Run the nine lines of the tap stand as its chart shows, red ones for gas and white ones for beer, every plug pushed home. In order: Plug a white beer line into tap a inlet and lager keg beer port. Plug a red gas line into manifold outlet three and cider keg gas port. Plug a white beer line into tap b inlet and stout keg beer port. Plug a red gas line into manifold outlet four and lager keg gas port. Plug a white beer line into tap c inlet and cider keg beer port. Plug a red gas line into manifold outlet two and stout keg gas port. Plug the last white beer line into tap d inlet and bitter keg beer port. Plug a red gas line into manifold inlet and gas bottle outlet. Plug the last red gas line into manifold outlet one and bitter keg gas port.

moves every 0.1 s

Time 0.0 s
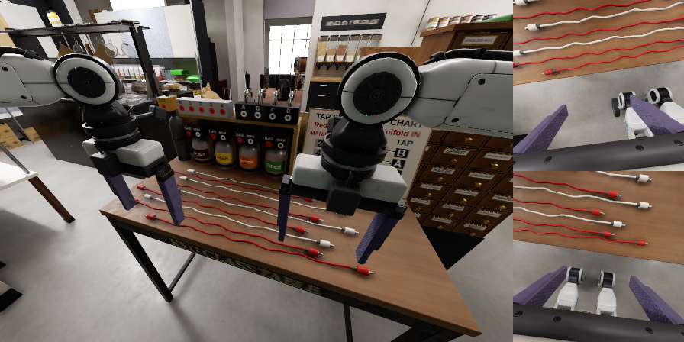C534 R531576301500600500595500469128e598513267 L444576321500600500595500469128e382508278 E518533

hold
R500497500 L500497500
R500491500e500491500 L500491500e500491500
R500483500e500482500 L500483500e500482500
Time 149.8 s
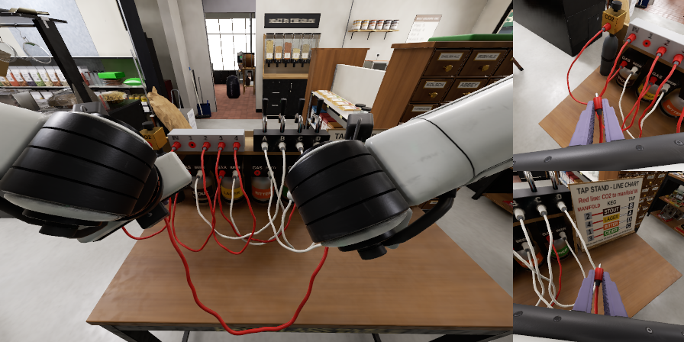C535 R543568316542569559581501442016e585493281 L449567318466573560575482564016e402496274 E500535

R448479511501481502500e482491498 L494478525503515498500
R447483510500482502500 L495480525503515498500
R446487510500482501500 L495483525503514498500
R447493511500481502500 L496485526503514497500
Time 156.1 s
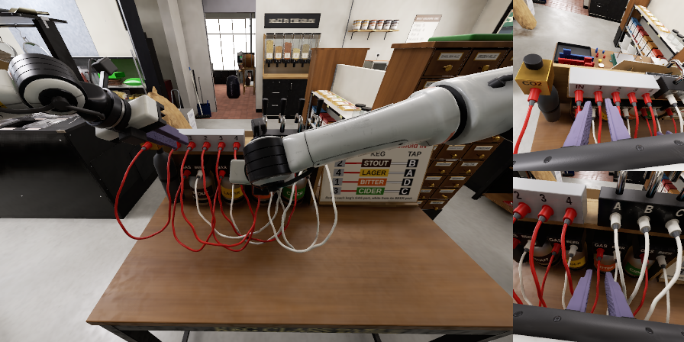C535 R503581351497570571600505499026e576510295 L446556365525566570594466499027e378518265 E500535

R502474453499501500518 L493481479497501501500
R503471455 L494481479496502501500
R504465464498500500500 L495481479495502502500e498491490
R506457478497499501500 L495480480494502503500
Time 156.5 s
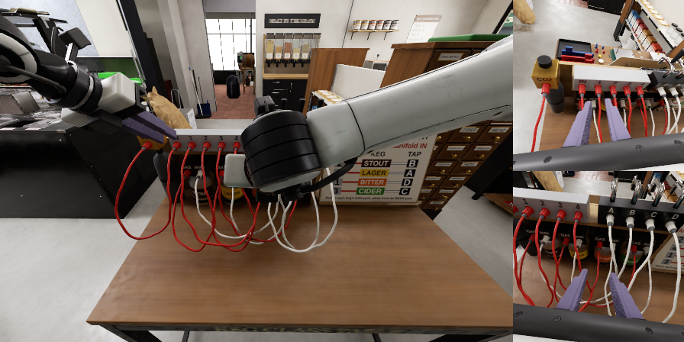C535 R505567334496571570600506500044e579500289 L444547356525571566595468499027e376516260 E500535

R510453495496499502500 L495479482493502503500
R515453511494499502500 L495479485492503504500
R519458521493499503500 L495478492491503504518
R524463526492499504500 L495478500490502504500
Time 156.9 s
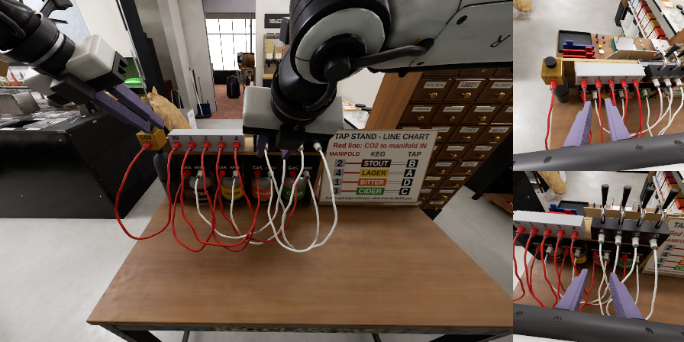C535 R512547339492577563599510500044e590497283 L441537351523580555596473499027e379511260 E500535

R527467528491499504500 L495479507491502504500
R529469529490499504500 L496481513491502503500
R529471530489499504500 L496485516492502503500
R528473530488499504500 L497488516493501503500
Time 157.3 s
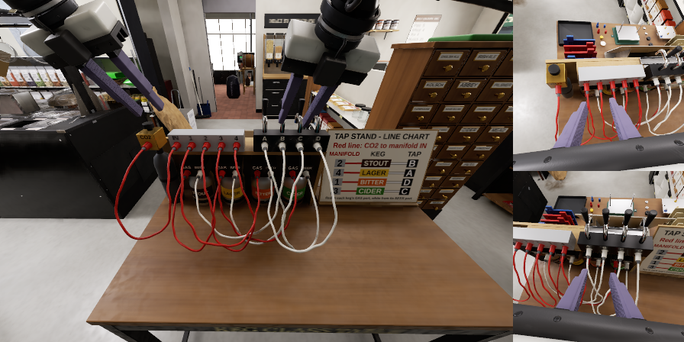C535 R524534352485586549599517500044e595500282 L440530356521588544597477498045e388504268 E500535

R525477527489499503500 L497490513495500502500
R519481521492499503500 L498492510496500502500
R512488513495500502500 L498495507
R506495506
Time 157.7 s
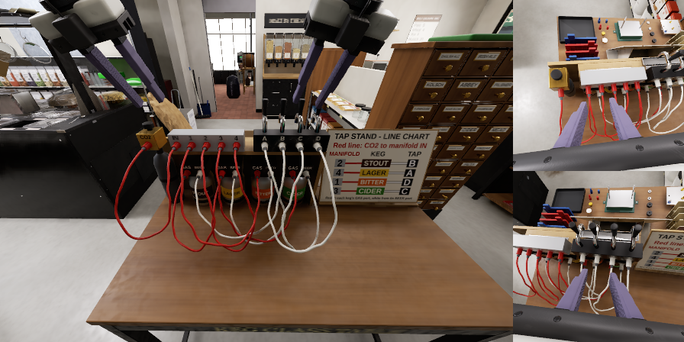C535 R531527359481590539598521499044e590501285 L439527360519590539598479499045e396501274 E500535

L499499500500500500500
hold
R500499500 L500500500
hold
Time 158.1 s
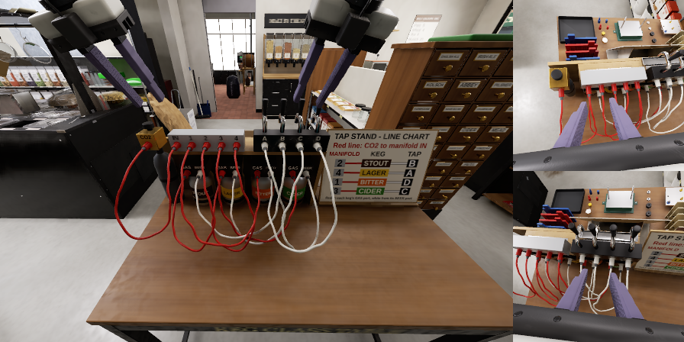C535 R532527359481590539598521499044e590500285 L439527360519590539598479499045e397501274 E500535

hold
hold
hold
hold
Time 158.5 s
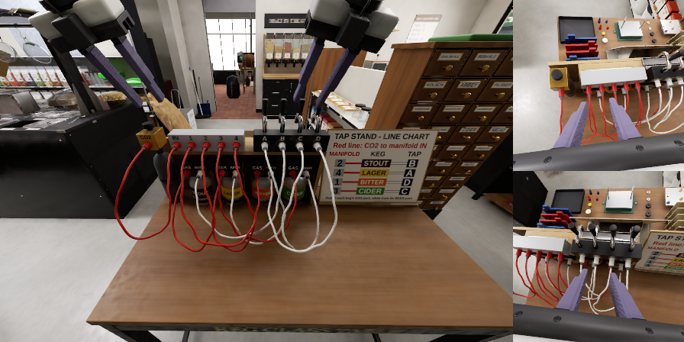C535 R532527359481590539598521499044e590500285 L439527360519590539598479499045e397501274 E500535

hold
hold
hold
hold
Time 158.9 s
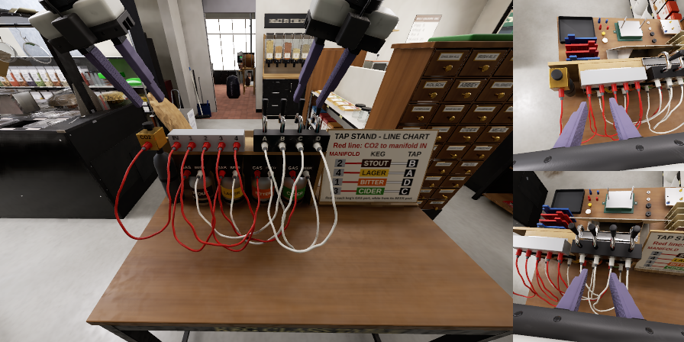C535 R532527359481590539598521499044e590500285 L439527360519590539598479499045e397501274 E500535

done
